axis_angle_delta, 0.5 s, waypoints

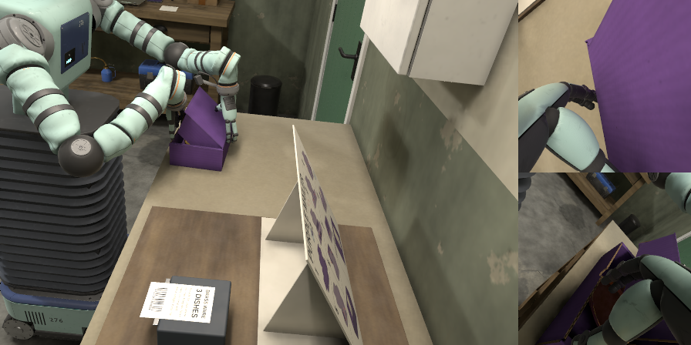R 402 -69 97, 2 -1 -100, 4 100 -1, 66, tips 12 0 104, 18 79 105, 2 79 105. L 534 8 90, -19 49 -85, -48 71 52, 81, tips 12 20 98, 19 -96 100, 3 -98 101. Base. Camera 632 -1162 657, 2 85 -53, 99 4 10

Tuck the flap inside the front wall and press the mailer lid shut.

right position: -1.0 0.1 -0.6; rotation: 0.00 -1.00 -0.03 13.7; gripper: 6.6; thumb: 0.0 0.0 0.0; index: 0.0 0.0 0.0; middle: 0.0 -0.1 0.0
left position: -0.7 0.1 -0.7; rotation: -0.77 -0.44 0.45 8.1; thumb: 0.1 -0.3 0.1; index: 0.0 0.3 0.1; middle: 0.0 0.0 -0.1
base: 0.0 0.0 0.0
